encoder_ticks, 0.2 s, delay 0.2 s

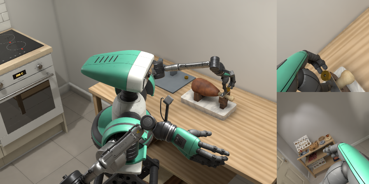R joints 89 123 -33 138 82 -66 119, 347 -399 534, 88 28 -38, 34 -94 8, 96, tips 15 -12 123, 21 106 124, 4 106 125, -13 107 122, -28 104 102. L joints 37 68 -23 98 42 -83 57, 521 486 155, 1 0 -100, -74 -68 0, 28, tips 20 -25 124, 25 -70 126, 6 -67 125, -10 -41 57, -22 -41 51. Torso joints 303. Base. Camera 213 -1267 1325, -10 82 -56, 100 7 -6
3059,3445,1676,3614,2978,1301,3404,96,15,-12,123,21,106,124,4,106,125,-13,107,122,-28,104,102,2466,2825,1788,3161,2526,1103,2693,28,20,-25,124,25,-70,126,6,-67,125,-10,-41,57,-22,-41,51,303,0,0,2048

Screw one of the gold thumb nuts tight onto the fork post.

3059,3445,1676,3614,2978,1301,3404,96,15,-12,123,21,106,124,4,106,125,-13,107,122,-28,104,102,2512,2770,1763,3143,2444,997,2806,31,17,-23,124,24,-69,126,6,-70,126,-10,-40,62,-21,-39,58,303,0,0,2048
